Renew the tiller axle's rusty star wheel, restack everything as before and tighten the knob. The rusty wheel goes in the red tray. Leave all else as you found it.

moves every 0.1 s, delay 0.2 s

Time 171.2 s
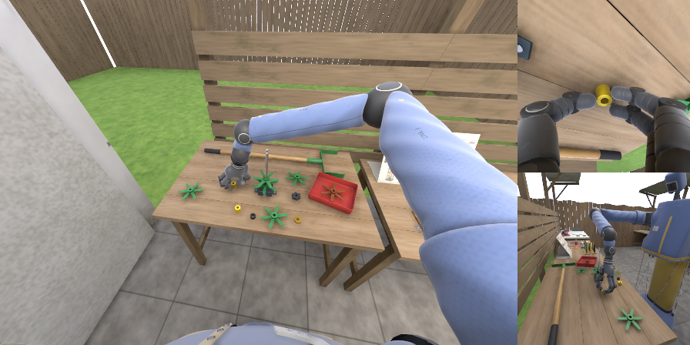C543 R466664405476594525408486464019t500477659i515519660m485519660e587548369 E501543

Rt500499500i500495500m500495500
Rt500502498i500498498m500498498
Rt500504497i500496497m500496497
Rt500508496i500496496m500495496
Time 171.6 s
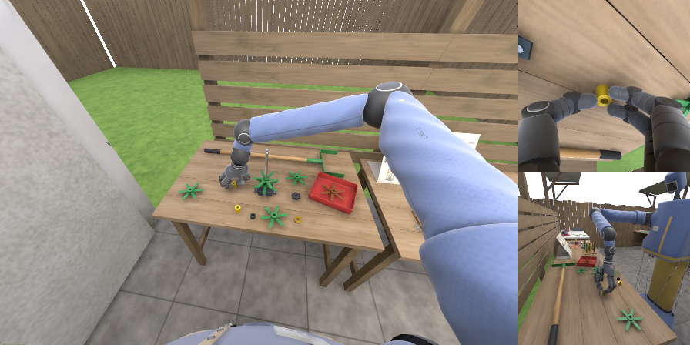C543 R466664405476594525408486464015t500478659i515516661m485516661e587548369 E501543

Ri500495497
Rt500508497i500493497m500493497
hold
R499498499
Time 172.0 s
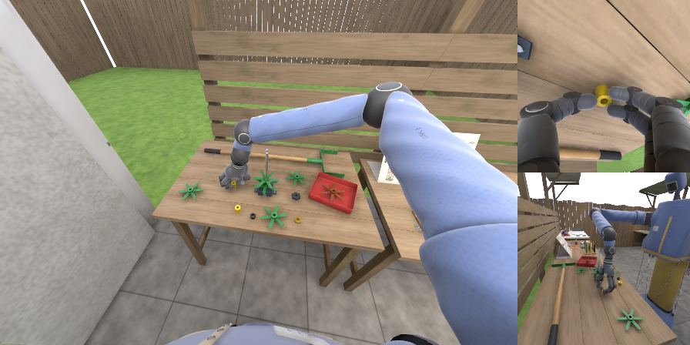C543 R466664405476594525408486464015t500479658i515516660m485516661e587548369 E501543

R499495499m500493496
R499491499
R499483499
R501474499
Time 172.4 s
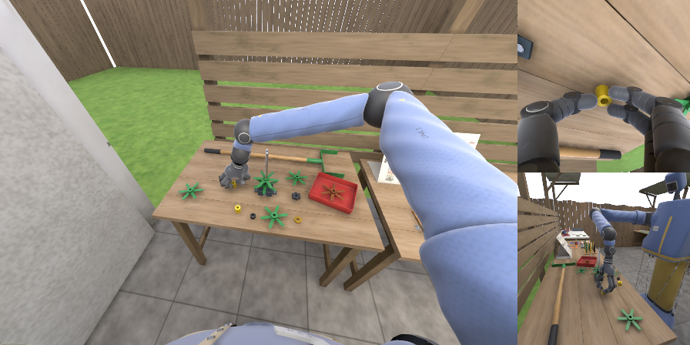C543 R465663405476594525408486463015t500479659i515516661m485516661e587548369 E501543

R506463499500497500500
R511455498500494500500e517472493
R517451496499494500500e524469490
R521449495499494500500e527471488
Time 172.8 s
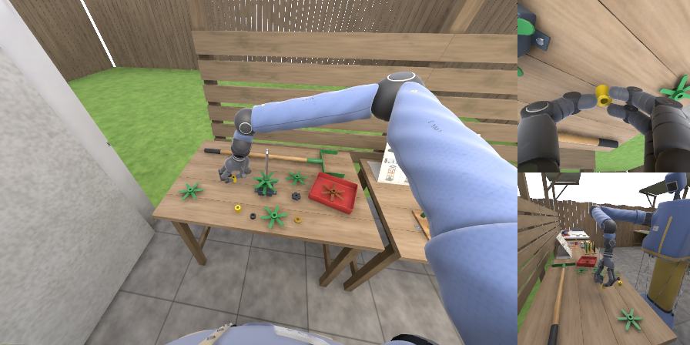C543 R467653405476594524409486462015t500479659i515516661m485516661e590542367 E501543

R523450494499494500500e530473486
R523451494499494500500e528473485
R523450495499494500500e527474484
R521450495500494500500e526474483
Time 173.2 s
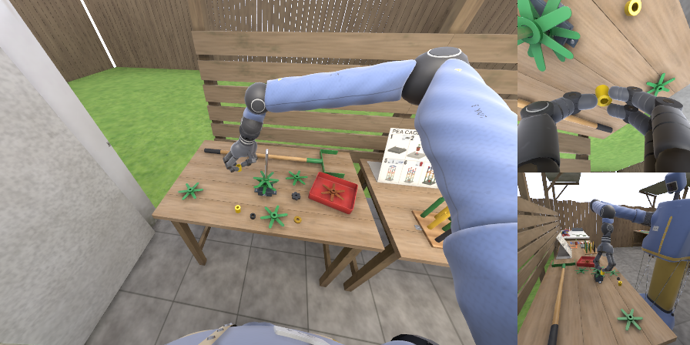C543 R476630402473594521413485453015t500479659i515516661m485516661e601529363 E501543

R522449495500495500500e526475482
R524451494499494500500e526477481
R526451494499494500500e528478479
R528455493499493500500e528481478
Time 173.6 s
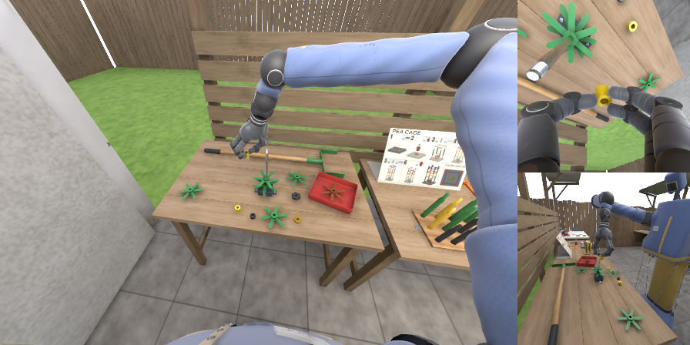C543 R486609400471594519417485446015t500479659i515516661m485516661e613517355 E501543

R532465492499492500500e530488478
R533477492499492500500e532495479
R528493493499492500500
R520506495499492500500
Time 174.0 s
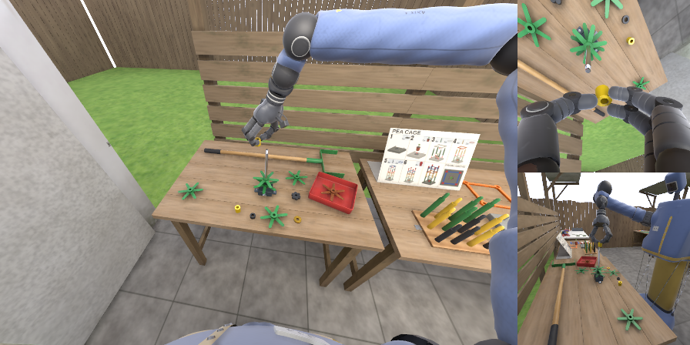C543 R497594398469594516423485439015t500479659i515516661m485516661e625508346 E501543

R509512497
R502509498
R498504498
R499501499
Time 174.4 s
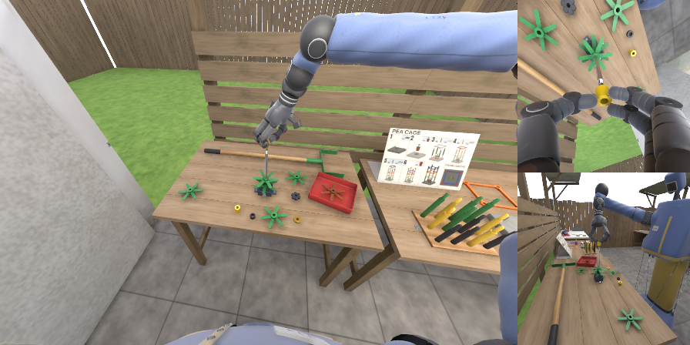C543 R507595396467594512429484431015t500479659i515516661m485516661e633511341 E501543

hold
R499499499500499500500
hold
hold
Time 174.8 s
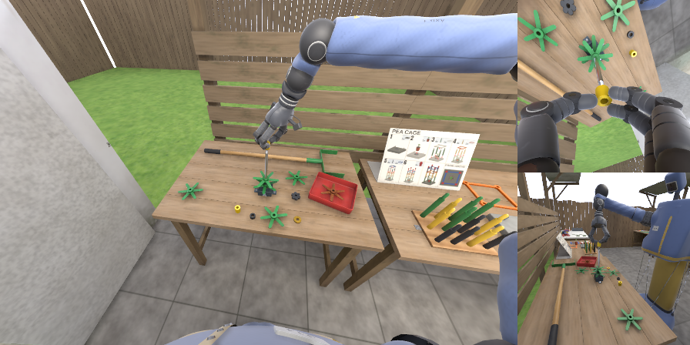C543 R507596396467594512429484431015t500479659i515516661m485516661e634511341 E501543

hold
R499501498
R500503498
R500504498
R499504499
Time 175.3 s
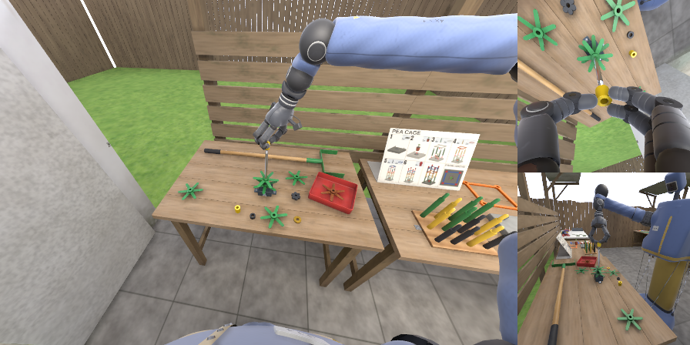C543 R507596396467594511430484431015t500479659i515516661m485516661e634512341 E501543

R499505499
R499505499t500507497m500492495
R499504498
R499504498
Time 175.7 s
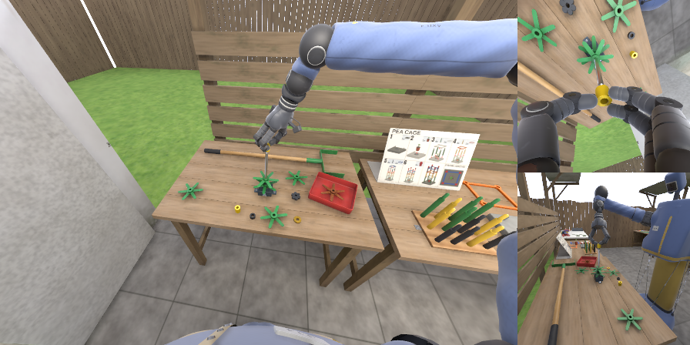C543 R507599396467594511430484431015t500479659i515516661m485516661e634513342 E501543

R499505499
R499505499
R499504499
R499503499
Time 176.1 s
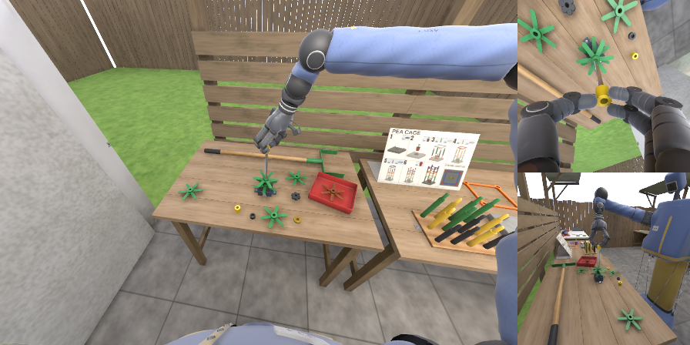C543 R507601396467594511430484431015t500479659i515516661m485516661e634515342 E501543

hold
hold
hold
R499504499e502501499
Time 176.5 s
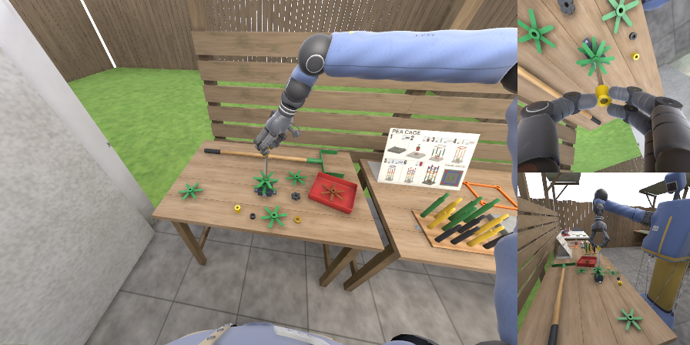C543 R507603396467594511430484431015t500479659i515516661m485516661e634516343 E501543

R499511499
R499520498
R498525499
R499528499
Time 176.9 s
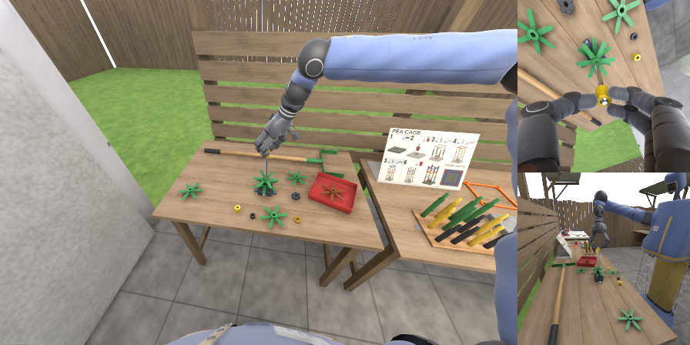C543 R507605396467594511430484431015t500479659i515516661m485516661e634516343 E501543

R499530498
R499529499e501517504
R499529499
R499528499
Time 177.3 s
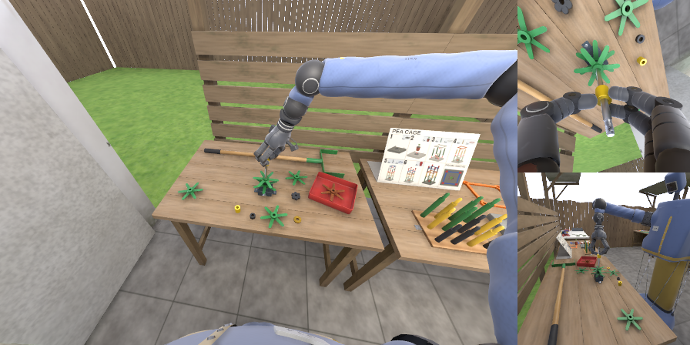C543 R507619396467594511430484431015t500479659i515516661m485516661e634523345 E501543

R499529498
R499526499
R499523499
R499515499e501509501
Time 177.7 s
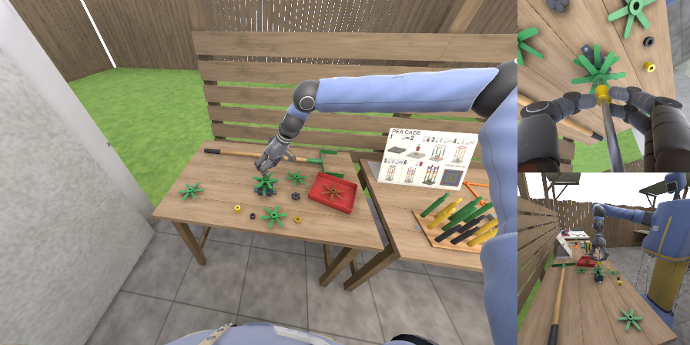C543 R507632396467594511430484431015t500479659i515516661m485516661e634530347 E501543

R499508498t500505498i500494496m500494496
R499502499t500502500i500498499m500498499
R499501499t500499500i500501500m500501500
Rt500498500i500503500m500502500
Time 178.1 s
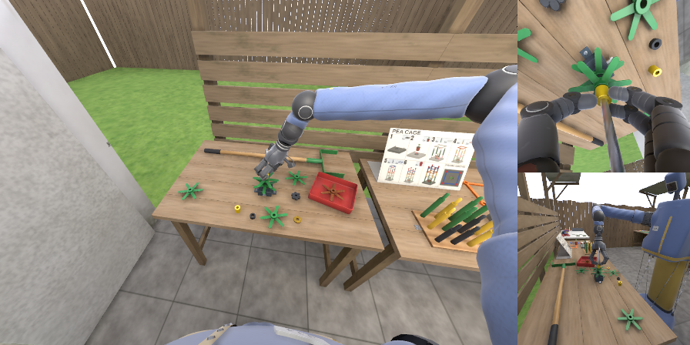C543 R507638396467594511430484431015t500479659i515516661m485516661e633534348 E501543

Rt500496500i500504500m500504500
Rt500495500i500505500m500505500
Rt500493500i500510500m500510500
Rt500496500
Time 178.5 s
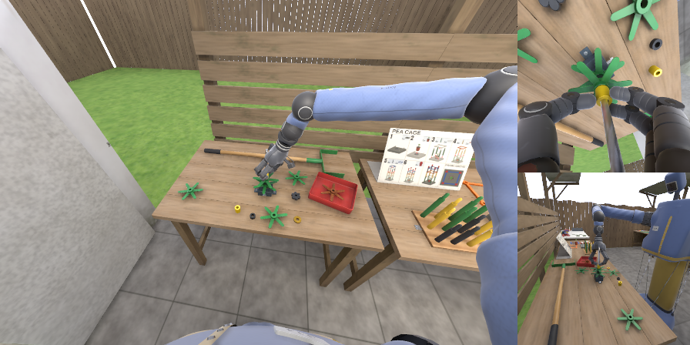C543 R507638396467594511430484431020t500476659i515519661m485519661e633535348 E501543

hold
hold
R501492497t500499500i500502499m500502499
R502485496t500498500i500502499m500502499
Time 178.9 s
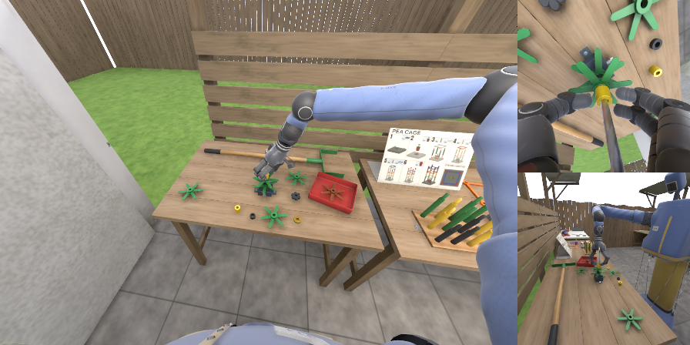C543 R507638396467594511430484431033t500471659i515527661m485527661e633535348 E501543

R499477498501500499500
R495473501501499499500
R487473506
R481477511500499499500e481486509
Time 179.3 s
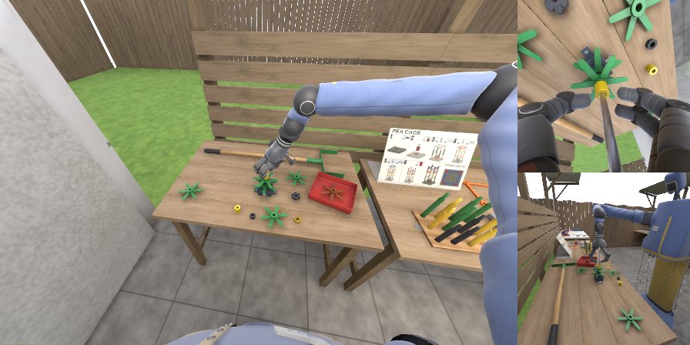C543 R507632395467594512430485431037t500469659i515529660m485529660e634532347 E501543

R475482511500498498500e476485512
R470485509501498499500e473488513
R464490504501498499500
R459494500501499499500
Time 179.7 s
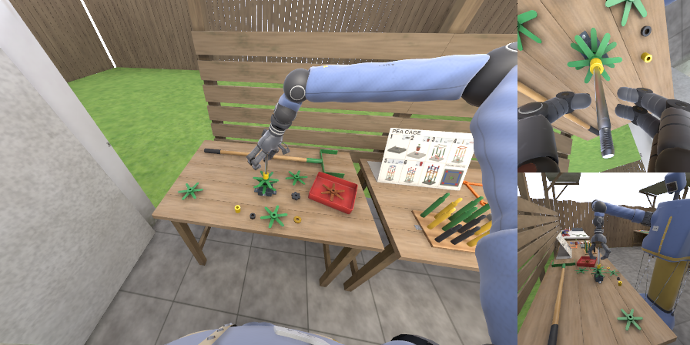C543 R499623399468594512431486429037t500469659i515530660m485529660e627525350 E501543

R452499496501499499500
R446504493501498499500e453500520
R443510490501498499500
R444513490501499499500
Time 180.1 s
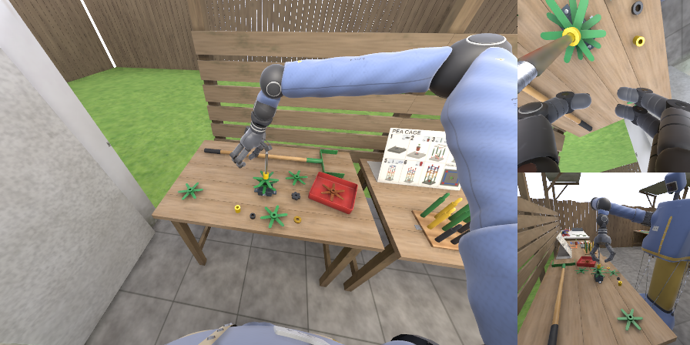C543 R481622399469594512433487427037t500469659i515530660m485529660e611523357 E501543

R446515491
R447516492501499500500e450510514
R446518493
R446519495502499500500
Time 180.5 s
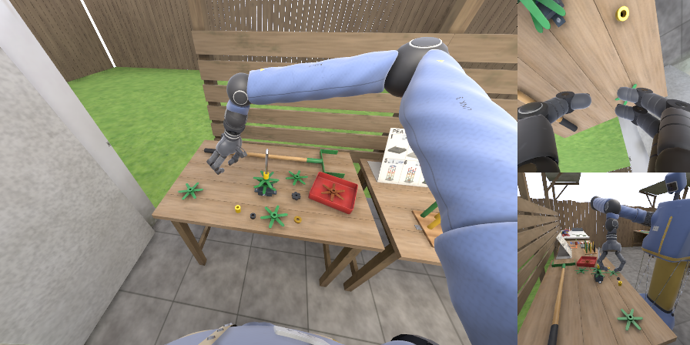C543 R458628396471595512434489426037t500469659i515530660m485529660e590525365 E501543

R446521496
R447522497501499500500e446515506
R449525498501499499500
R450526499
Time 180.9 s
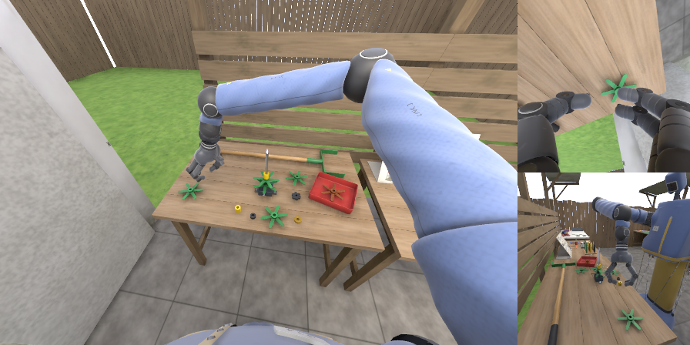C543 R435637394471595512435490425037t500469659i515530660m485529660e567530370 E501543

R456529500501499500500
R464530501
R478524501501499500500
R490517500
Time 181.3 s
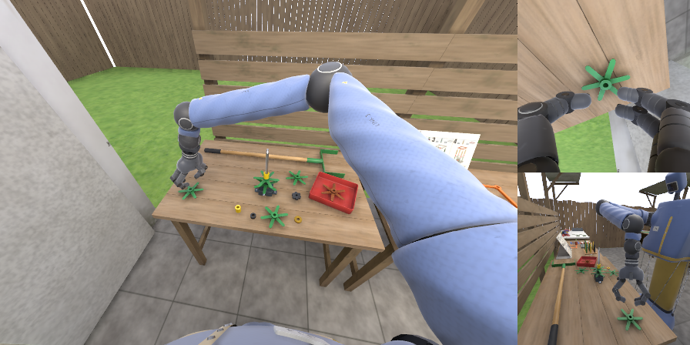C543 R418647394472595512436491424038t500469659i515530660m485529660e545537371 E501543

R498508500
hold
hold
hold
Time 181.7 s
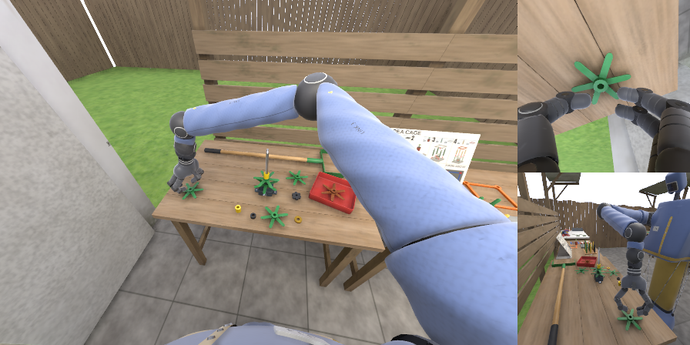C543 R411655394473595512436491423038t500469659i515530660m485529660e538543370 E501543

hold
hold
hold
R501499500
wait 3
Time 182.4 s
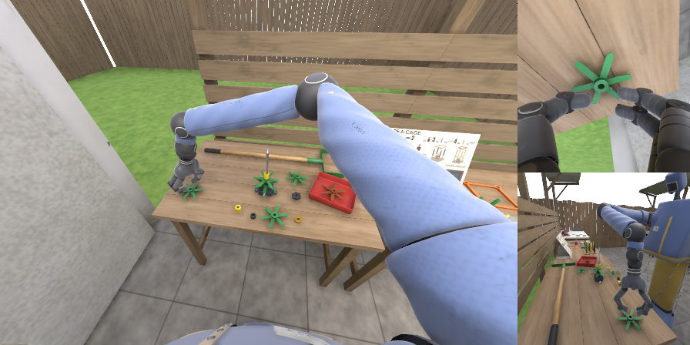C543 R412655395472595512436491423038t500469659i515530660m485529660e539543370 E501543

R499505499501497500500
R498512499501495500500
R499518500500495500500
R499520500500496500500e497512501
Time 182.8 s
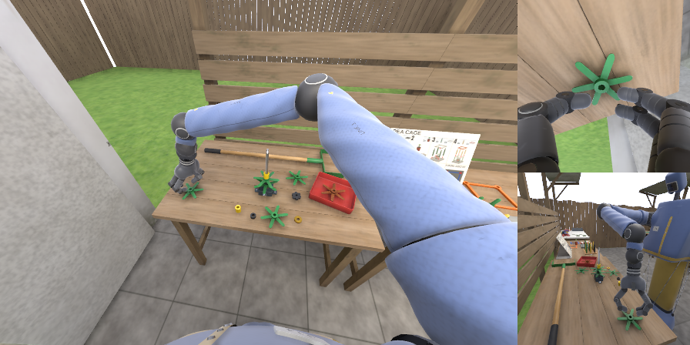C543 R412657395472595512438492422038t500469659i515530660m485529660e539544371 E501543

R500517499e498510500
R500511498500499500500t500505500i500496500m500496500e498506500
Rt500506500i500495500m500495500e499506500
hold
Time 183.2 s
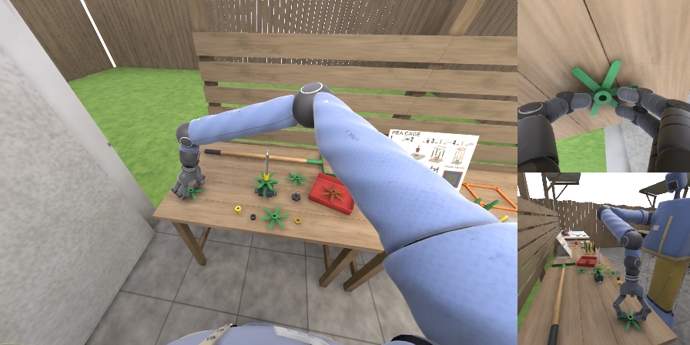C543 R412666395472595511442492419037t500470658i515529660m485529660e538548371 E501543

R499501499t500503500i500495500m500495500
Rt500497500i500495500m500495500
Rm500495500
Ri500496500m500495500
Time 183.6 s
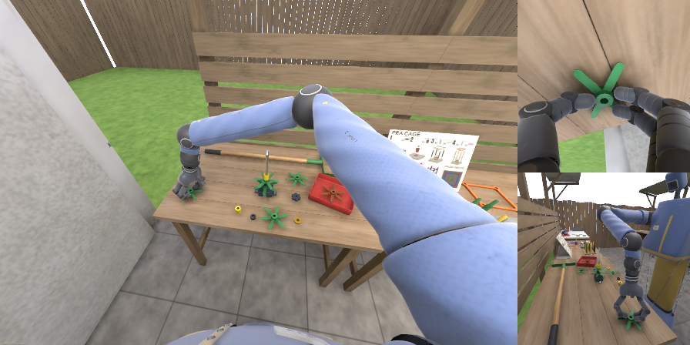C543 R411667395472595511442492419025t500476658i515524660m485524660e537550371 E501543

Ri500496500m500495500
Ri500496500m500495500
Ri500501500m500495500
Rm500495500
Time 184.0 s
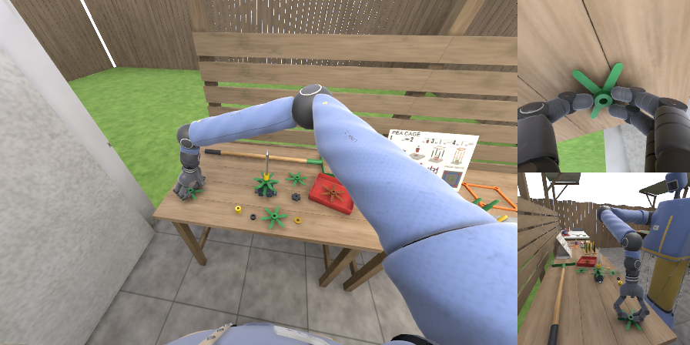C543 R411667395472595511442492419024t500472658i515520660m485518660e537551371 E501543

Rt500505500i500498500m500498499
Rt500510497i500493497m500495496
Rt500515494i500489495m500491494
Rt500514494i500489495m500489494
Rt500514494i500487495m500487494
Rt500514494
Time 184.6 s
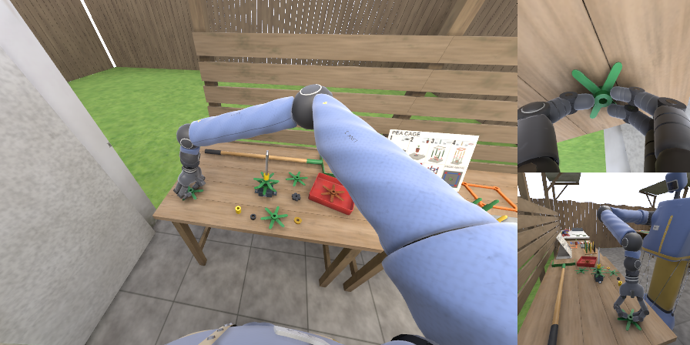C543 R411667395471595511442492419020t500475658i515519660m485517660e537550371 E501543

Ri500487494
R500497500
R500492499
R500482499t500512494i500489494m500489493
R502472499t500510495i500491495m500490494
R511464499500499500500t500511495i500490495
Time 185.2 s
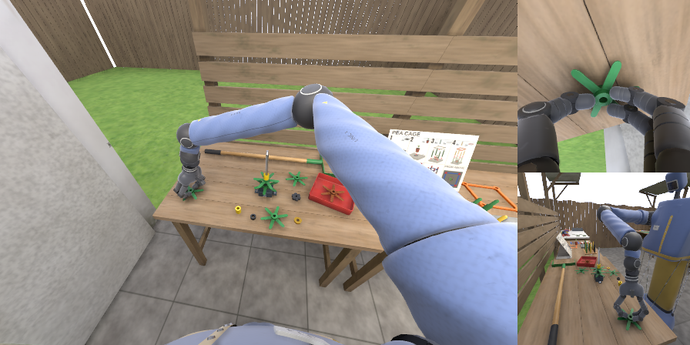C543 R412666395472595510442492419019t500476658i515518660m485516661e538550371 E501543

R523460499500498500500t500512494m500489493
R534459501500497500500t500513493i500488494m500488492e537472500
R540463500500497500500e542473499
R544465500500498500500
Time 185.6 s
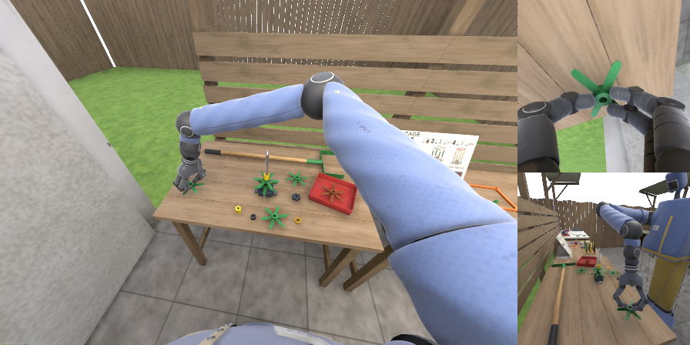C543 R415655395471595511443492418019t500476658i515518660m485516661e545542371 E501543

R544465500500498500500
R544467499499498500500
R544466500499498500500e545479492
R544467499499497499500
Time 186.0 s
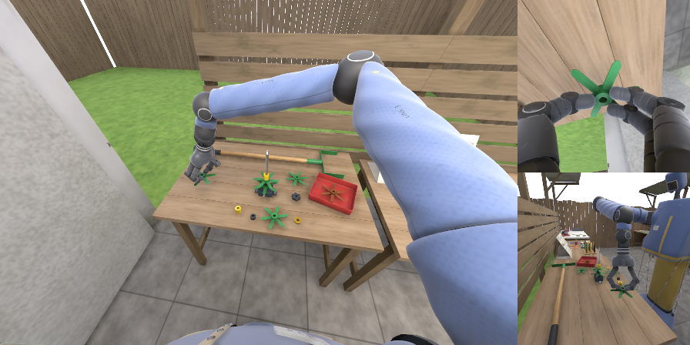C543 R434638395470595510446492416019t500476658i515518660m485516661e563531370 E501543

R544465500
R543466499500498500500
R542465500500498500500e542481485
R542465500499498499500e541479483
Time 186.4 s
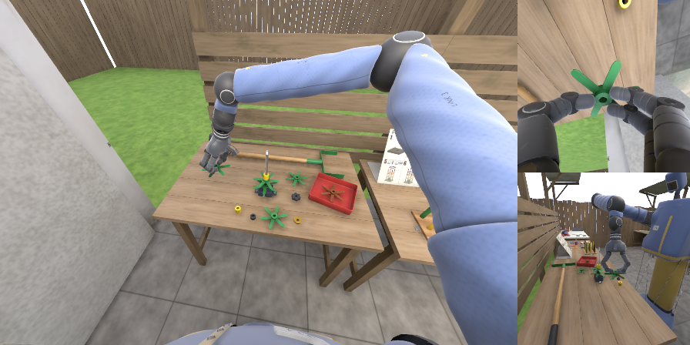C543 R453624395470595509449492414019t500476658i515518660m485516661e583521366 E501543

R542463500499497499500e539481482
R543465499e540484481
R543465499500497500500e540484479
R544467500500497500500e539486478
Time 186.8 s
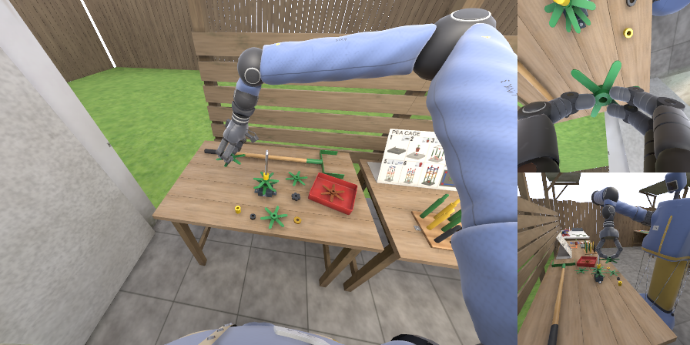C543 R471609395469595508452492413019t500476658i515518660m485516661e600513359 E501543

R545471500499497500500e538489477
R547477500499497500500
R546486500500496499500
R536499499500496499500
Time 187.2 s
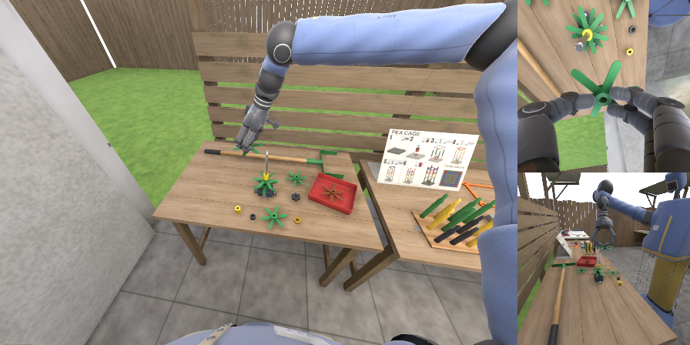C543 R487598395468595508455492411019t500476658i515518660m485516661e618507349 E501543

R524510499500496500500
R510513499
R502510500
R499504499500500499500
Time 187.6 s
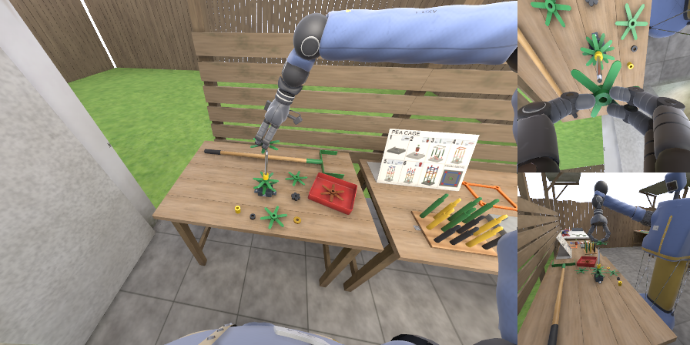C543 R504594395468595506460492409019t500476658i515518660m485516661e630508342 E501543

hold
hold
hold
hold
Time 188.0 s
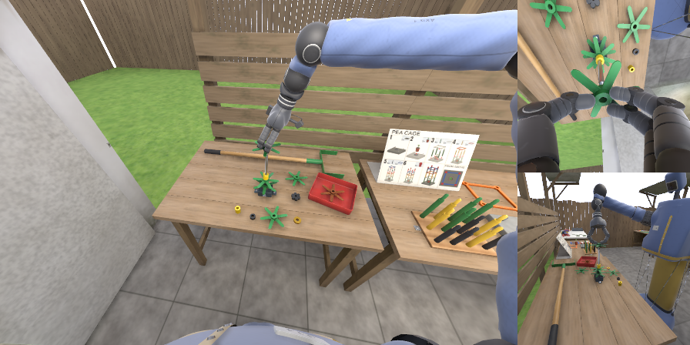C543 R506599395468595505461492408019t500476658i515518660m485516661e631510342 E501543

hold
R498498499
R497498499
hold
hold
